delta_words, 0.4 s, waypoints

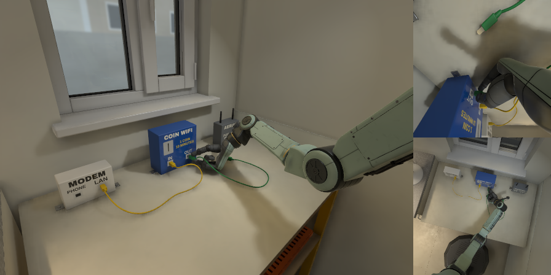R -32 430 762, -98 13 11, 11 98 -19, 1, tips 18 41 149, 22 68 150, 8 54 75, -14 51 67. Base. Camera 472, 1 40 91, 100 -3 0

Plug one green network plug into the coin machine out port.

R left 3 away 3 tipaway 0 close 1t503515495i503484495m500499500r500499500 B500500500
